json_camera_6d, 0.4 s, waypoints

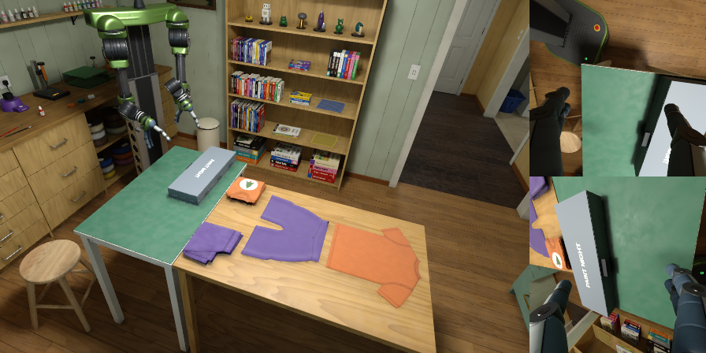R -582 -190 1730, 41 83 38, -84 19 51, 126, tips 0 -75 146, 12 74 146, -12 74 146. L -478 -329 1934, -6 81 58, 95 22 -21, 126, tips 0 75 145, 12 -73 147, -12 -74 146. Base. Camera 1895, 6 -81 -58
{"right": {"position": [-0.582, -0.190, 1.730], "rotation": [-0.347, 0.529, -0.774, -0.841, 0.189, 0.507], "gripper": 0.126, "thumb": [0.000, -0.075, 0.146], "index": [0.012, 0.074, 0.146], "middle": [-0.012, 0.074, 0.146]}, "left": {"position": [-0.478, -0.329, 1.934], "rotation": [0.304, -0.543, 0.783, 0.951, 0.225, -0.214], "gripper": 0.126, "thumb": [0.000, 0.075, 0.145], "index": [0.012, -0.073, 0.147], "middle": [-0.012, -0.074, 0.146]}, "base": [0.000, 0.000, 0.000]}

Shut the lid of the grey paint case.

{"done": true}
